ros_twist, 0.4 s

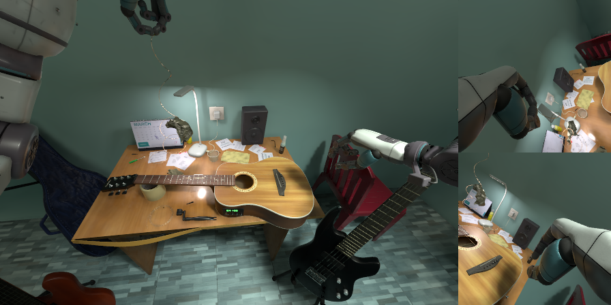R 594 -405 266, 39 19 -90, 87 24 43, 6, tips 22 39 153, 24 77 154, 8 54 93. L 832 150 587, 21 4 -98, -64 76 -11, 0, tips 24 -49 134, 28 -66 135, 9 -55 81. Base. Head -6 40. Camera 225 -8 637, 76 -8 -64, -10 -99 0

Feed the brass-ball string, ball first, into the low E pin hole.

right_twist: {linear: {x: 0.000, y: 0.000, z: 0.000}, angular: {x: 0.00, y: 0.00, z: 0.00}}
right_gripper: {position: 0.007}
right_thumb: {thumb_x: 0.000, thumb_y: 0.000, thumb_z: 0.000}
right_index: {index_x: 0.000, index_y: 0.000, index_z: 0.000}
right_middle: {middle_x: 0.000, middle_y: 0.000, middle_z: 0.000}
left_twist: {linear: {x: -0.208, y: -0.094, z: 0.001}, angular: {x: -0.01, y: 0.01, z: -0.01}}
left_gripper: {position: 0.000}
left_thumb: {thumb_x: 0.000, thumb_y: 0.000, thumb_z: 0.000}
left_index: {index_x: 0.000, index_y: 0.000, index_z: 0.000}
left_middle: {middle_x: 0.000, middle_y: 0.000, middle_z: 0.000}
cmd_vel: {linear: {x: 0.000, y: 0.000}, angular: {z: 0.000}}
head: {pan: 0.00, tilt: 0.00}
